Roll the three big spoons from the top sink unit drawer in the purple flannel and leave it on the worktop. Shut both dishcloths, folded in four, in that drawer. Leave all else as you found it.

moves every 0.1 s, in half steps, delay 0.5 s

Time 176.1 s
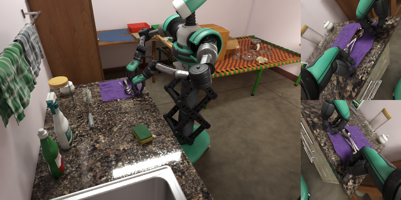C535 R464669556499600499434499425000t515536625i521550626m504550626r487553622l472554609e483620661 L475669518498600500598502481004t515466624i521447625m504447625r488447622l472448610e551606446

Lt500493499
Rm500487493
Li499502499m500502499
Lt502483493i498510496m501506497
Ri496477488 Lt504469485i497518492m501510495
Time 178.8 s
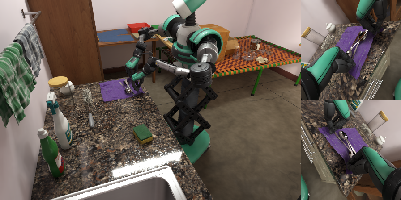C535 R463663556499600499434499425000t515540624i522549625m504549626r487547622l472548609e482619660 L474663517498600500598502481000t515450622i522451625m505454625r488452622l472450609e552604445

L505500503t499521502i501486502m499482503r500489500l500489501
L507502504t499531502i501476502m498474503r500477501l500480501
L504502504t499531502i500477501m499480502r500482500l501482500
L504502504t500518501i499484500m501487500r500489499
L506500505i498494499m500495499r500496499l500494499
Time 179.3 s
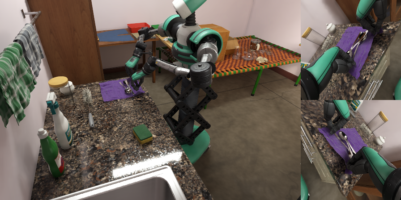C535 R463663556499600499434499425000t515540624i522549625m504548626r487547622l472548609e482618660 L474663517498600500598502481000t514449621i524450625m503452624r488449622l473447609e552604445

L507500504t501502501i498499499m501497499r500498499
L506502505t501500501m501499499r500498500
L506502505t501499501
L506500505i500501500m501500500
L505500503
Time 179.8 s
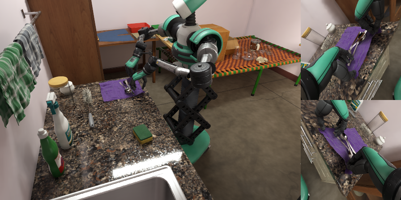C535 R463663556499600499434499425000t515540624i522549625m504548626r487547622l472548609e482618660 L475663518498600500598502481039t513481623i524425627m502428627r487427622l473425610e552604445

L505502503t501499500i499501499m501501500
hold
hold
hold
L499508502
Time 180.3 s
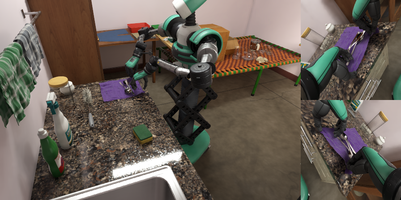C535 R463663556499600499434499425000t515540624i522549625m504548626r487547622l472548609e482618660 L477663519498600500598502480042t514482624i522424626m503425625r487425622l472423609e552605445

L499516502
L500522500
L500520500
hold
L500504500
L500500500
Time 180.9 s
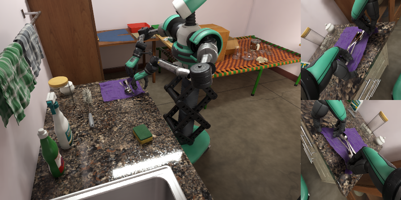C535 R463663556499600499434499425000t515540624i522549625m504548626r487547622l472548609e482618660 L477664520498600500598502481041t515481624i521426625m504426626r487425622l472423609e552605445

hold
hold
hold
L500500500
L500502500
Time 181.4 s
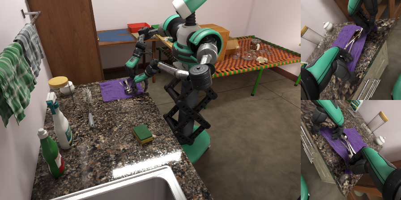C535 R463663556499600499434499425000t515540624i522549625m504548626r487547622l472548609e482618660 L477668520498600500598502481041t515481624i521426625m504426626r487425622l472423609e551607446

hold
L502502501
L502502501
L500504500
hold
L500502500
hold
L502502501
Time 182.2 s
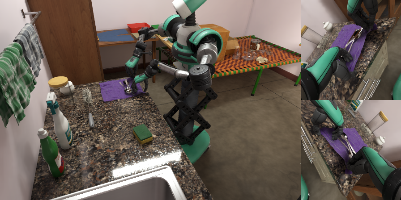C535 R463663556499600499434499425000t515540624i522549625m504548626r487547622l472548609e482618660 L478669520498600500598502481041t515481624i521426625m504426626r487425622l472423609e552607446

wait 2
L500502500
Lt500496500i500505500m500505500r500505500l500505500
hold
Lm500505500r500505500l500505500
Lt500496500i500505500m500505500r500505500l500505500
Lt500496500m500505500r500505500l500505500
L500500500i500505500m500505500r500505500l500505500
Lt500495500i500505500m500505500r500505500l500505500
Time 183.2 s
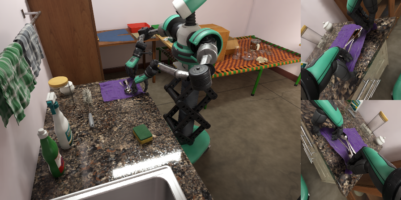C535 R463663556499600499434499425000t515540624i522549625m504548626r487547622l472548609e482618660 L477669520498600500598502481040t515481624i521426625m504426625r487426622l472424609e551607446

L500502500t500495500i500505500m500505500r500505500l500505500
Lt500495500i500505500m500506500r500505500l500505500
Lt500495500i500505500m500506500r500505500l500505500
Lt501494500i500505500m500506500r500505500l501505500
Lt501494500i500505500m500506500r500505500l501505500
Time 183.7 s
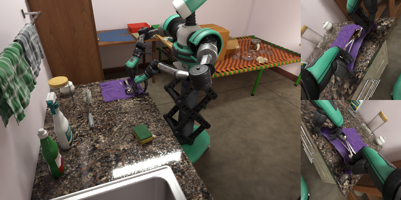C535 R463663556499600499434499425000t515540624i522549625m504548626r487547622l472548609e482618660 L478669520499600500598501480030t515478624i521433625m504433626r487434622l472432609e551607446

Lt500494500i500505500m500506500r500505500l500505500
Lt500494500i500506500m500506500r500505500l500505500
L501500498t500494500i500506500m500506500r500506500l500505500
Lt500493499i500506499m500506499r500506500l500505500
L501502498t500493499i500506498m500505499r500505500l500505500
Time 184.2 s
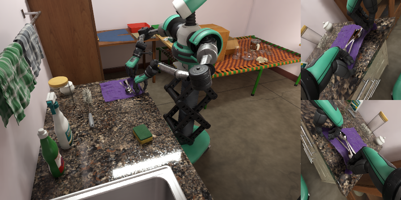C535 R463663556499600499434499425000t515540624i522549625m504548626r487547622l472548609e482618660 L478669520499600500598502480015t515472625i521441626m504442626r487442622l472440609e551607446

L500502500t500494500
Lt500494500
Lt500493499
Lt501489496i499505498m500503498
Lt502475489i498513495m501508496
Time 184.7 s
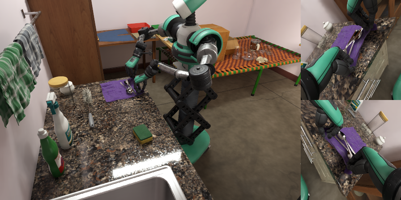C535 R463663556499600499434499425000t515540624i522549625m504548626r487547622l472548609e482618660 L478669520498600500598502480000t515464625i521449626m504450626r487450622l472448609e552607446

Lt505463480i498520491m501511494
L500500500t505460477i498522489m501512493
Lt505462478
hold
L500502500t504464479
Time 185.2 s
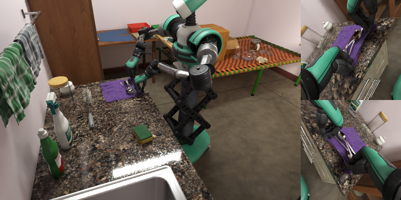C535 R463663556499600499434499425000t515540624i522549625m504548626r487547622l472548609e482618660 L478669520498600500598502481000t515462625i521449625m504452626r487453622l472451609e552607446

Li497525488
hold
hold
hold
hold
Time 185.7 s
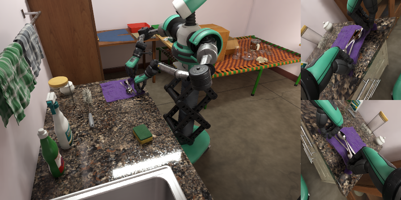C535 R463663556499600499434499425000t515540624i522549625m504548626r487547622l472548609e482618660 L478669520498600500598502481000t517457624i521447626m504454624r487453622l472451609e552607446

Lm501509495
L498498499
L496492498
L496488498
L496484498
L495482497
L495482497
L495484497
L495484497
L496486498
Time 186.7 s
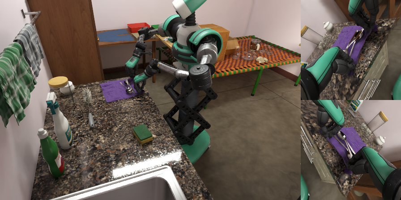C535 R463663556499600499434499425000t515540624i522549625m504548626r487547622l472548609e482618660 L477668520499600500598501481000t518456624i522446627m504455624r487453622l472451609e552607445

hold
hold
hold
hold
hold
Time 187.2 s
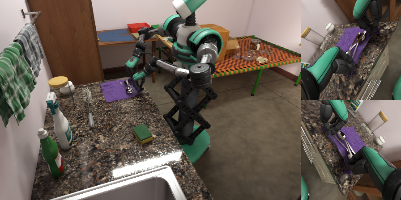C535 R463663556499600499434499425000t515540624i522549625m504548626r487547622l472548609e482618660 L476663519499600500598502481000t518456624i522446627m505455624r487453622l472451609e551605445

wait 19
R500498500
R496492498 L496492498
R493486496 L493486496
R488482496 L490482497
R488482496 L490482497
R490482497 L488482496
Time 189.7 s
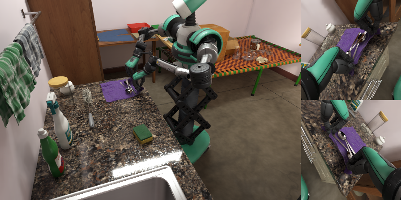C535 R463663556499600499434499425000t515540624i522549625m504548626r487547622l472548609e482618660 L476663519498600500598502481000t518456624i522446627m505457624r487453622l472451609e551605445

R491484496 L489482495
R489484495 L488484496
R487484495 L487486495
R484486496 L485486495
R485488495 L483486494
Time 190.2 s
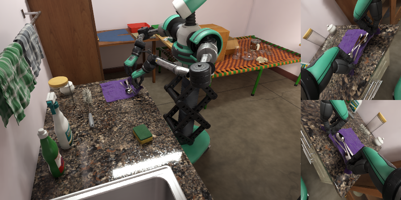C535 R461660555499600499434499425000t515540624i522549625m504548626r487547622l472548609e481617659 L474660518499600500598501481000t518456624i522446627m505457624r487453622l472451609e551604445

R485488495 L485486495
R485486495 L485488495
R485488495 L485490495
R485490495 L483492494
R483494494 L481494493
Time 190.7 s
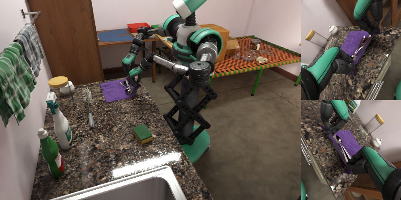C535 R458656554500600499434499425000t515540624i522549625m504548626r487547622l472548609e480616658 L470656517499600500598501481000t518456624i522446627m505457624r487453622l472451609e550602446

R481496493499500502500 L480496495
R480496495 L481498493e488492505
R480496495 L481498493
R481498493 L481498493
R483498494 L482498495
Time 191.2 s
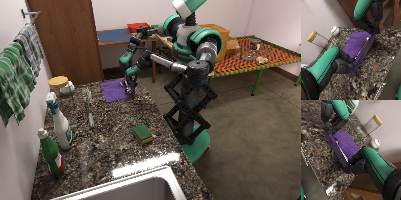C535 R454653552500600499434499425000t515540624i522549625m504548626r487547622l472548609e478615656 L467653516499600500598501481000t518456624i522446627m505457624r487453622l472451609e548601446

R488498496
L496498498
hold
hold
hold
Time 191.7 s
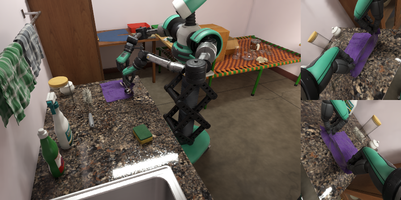C535 R449652551499600498434498425000t515540624i522549625m504548626r487547622l472548609e477616654 L461652514499600500598501481000t518456624i522446627m505457624r487453622l472451609e545600447

hold
R495504497502500496500 L495504497501500498500
R487506495503500495500 L487506495501500494500
R483506494504500493500 L482506495502500492500
R483506494502500492500e493496487 L482506495504500493500
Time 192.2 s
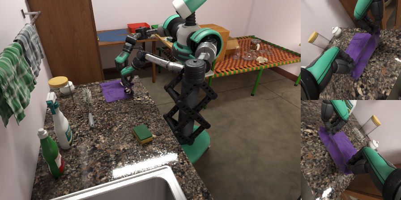C535 R447652550499600498434498425000t515540624i522549625m504548626r487547622l472548609e476616653 L459652513498600500598502481000t518456624i522446627m505457624r487453622l472451609e545600447

R485506495502500492500e492494485 L485506495504500493500
R485506495504500493500 L485506495502500492500
R485506495504500493500 L485506495502498492500
R483508494502502492500 L483506494504498493500
R482510495502502492500 L485508495504500493500
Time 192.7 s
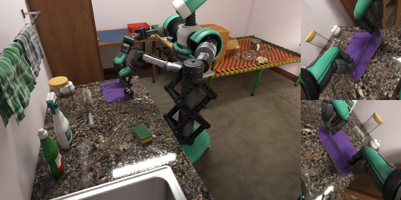C535 R445653549503600500434502424000t515540624i522549625m504548626r487547622l472548609e476616651 L457653512503600501598498480000t518456624i522446627m505457624r487453622l472451609e543601448

R487510495504500493500 L487510495502500492500
R487510495504500493500 L487512495503500490500
R487512495504500491500 L487512495504500491500
R487512495503500490500 L487512495504500491500
R487512495503500490500 L487512495503500490500
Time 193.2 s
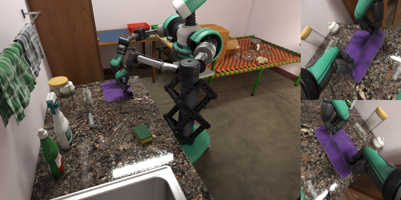C535 R441655548510599502435508425000t515541624i522549625m504548626r487547622l472548609e474615647 L453655511509599504598492481000t518456624i522446627m505457624r487453622l472451609e539601450

R488512496504500493500 L488512496502500492500
R488512496504500493500 L489512495504500493500
R488512496 L491514496502500496500
R491514496 L491514496
R493516496 L490514497
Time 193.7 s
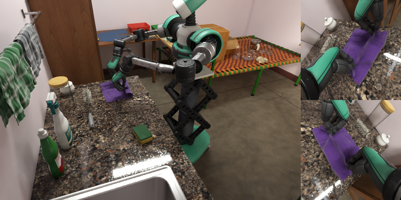C535 R437658547519598505436517425000t515541624i522549625m504548626r487547622l472548609e472616642 L449658510518598508597483481000t518456624i522446627m505457624r487453622l472451609e535602453

R494514499 L492514498
R496508500
L500504500
hold
hold
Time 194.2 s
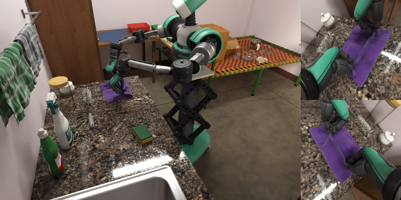C535 R435662546523597507437521426000t515541624i522549625m504548626r487547622l472548609e471617638 L447662509523597509596479480000t518456624i522446627m505457624r487453622l472451609e532604455

hold
R502504501 L500504500
R502510501 L500510500
R503514499 L503512499
R503512499 L503512499
R502506501
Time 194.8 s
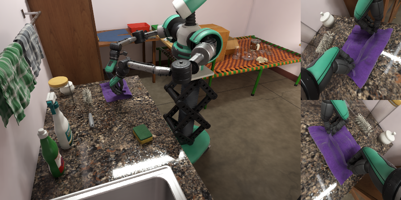C535 R434664546523597507437521426000t515541624i522549625m504548626r487547622l472548609e471618638 L446664509522597509596480480000t518456624i522446627m505457624r487453622l472451609e531605456

hold
hold
hold
Rt505535481i497480490m501490494r500502500l500502500 Lt502468482i497524489m500504496r500499500l500499500
Rt502518491i498493496m500499497r500508500l499507501 Lt499485493i498511495m500495500r500493500l499495500
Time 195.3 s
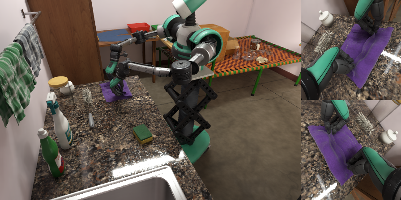C535 R434666546523597507437521426000t515541624i522549625m504548626r487547622l472548609e472619638 L446666509522597509596480480000t518456623i522446627m505457624r487453622l472451609e531606456

R500500500t501498499i499509501m500510499r500512500l499513501 Lt497505499i499495499m500485502r500490500l499485501
Rt501490500i500512501m501511499r500514500l500513500 Lt497513501i500492499m500482503r500487500l500488500
Rt501488501i500515500m501513500r500508500 Lt497516502i500492499m500481503r500489500
Ri500508499r500505500l501505499 Li500494499m500489501r500493500l501495499
Rt500496500i500503499m500504500r500502500 Lt500505501i500498500m500496501l501497500
Rt500500501i500498499 Lt500501500m500501500
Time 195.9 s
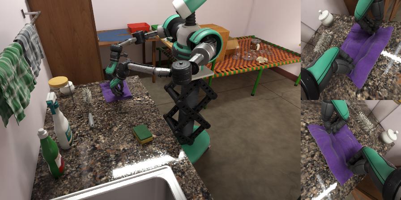C535 R434666546523597507437521426000t514541624i521550625m503550625r487551622l471552610e472619638 L446666509522597509596480480000t518455623i521445627m504456622r487450622l472448609e531606456

Rt500501500i500498500m500499500 Lt500499500i500501500
Rt500505499i500499500m500500501r500497500l500497500 Lt500499500
Rt501510497i500497499m500498499r500496500l500496500
Rt501511497i500496499m500498499
Rt501507498i500497499
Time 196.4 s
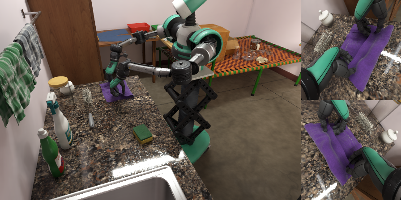C535 R434667546523597507437521426018t515530624i521564625m504563625r487562622l472564609e472619638 L446666509522597509596480480019t515470625i521437625m504436626r487437622l472435609e531606456

Rt500502500i500499500
Ri500501500
Rt499497501r500499500
R494498499t499496501i500502501m500501501l500499500 L495498497
R482496495t499496501 L485496495501500498500e490492506
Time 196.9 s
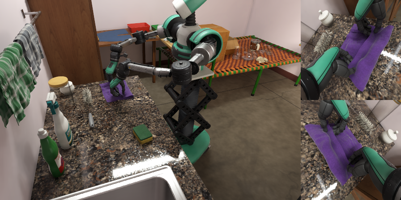C535 R434667546523597507437521426005t516540622i521560624m504561624r487559622l472561609e472619638 L446666509522597509596480480017t515469625i521438625m504437625r487437622l473435609e531606456

R474492494t500496501i500502501l501500500 L478494491t500504500i500496500m500496500r500496500l500496500
R474488494t500494501i500503500m500502500r500504500l500504500 L476488490
R476484495t500491501i500505500m500504500r500508500l500508500 L478484491t500505500i500495500m500495500r500495500l500495500
R479482494t500485501i500511500m500510500r500515500l500513500 L479482492t500508500i500491500m500492500r500492500l500491500
R479480494498500504500t500487500i500511500m500511500r500513500l500511500 L479482492498500504500t500508500i500492500m500492500r500492500
R479480494496500509500t500491500r500509500l500510500 L479482494497500510500l500494500
R479482494495500513500r500504500 L479482494495500513500
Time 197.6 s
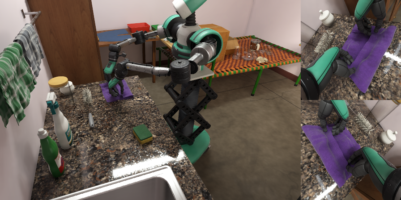C535 R431666545523597507437521426010t515537623i521561625m504562625r487558622l472560609e471619636 L443666507523597509596479480018t515470625i521437625m504437625r487436622l473435609e530605457

R479482494495500513500e496488503 L479482494495500513500
R479482492495500513500 L479482496495500513500
R479484494495500513500 L479482496495500513500
R479484494495500513500 L479482496495500513500
R479482494495500513500 L479484494495500513500
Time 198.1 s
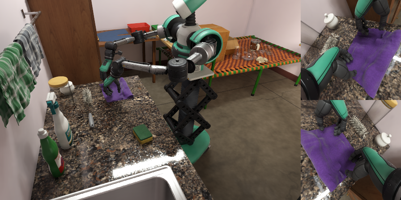C535 R425661543521598506436518425037t515521624i521574625m504573625r487573622l472574609e470617633 L437662505521598508596481480038t514480625i521427625m504426626r487426622l473424609e527604459

R479482494495500513500 L478484495495500513500
R479484494495500513500 L480482495495500513500
R483486494495500511500 L484486496495500511500
hold
L500498500499500502500
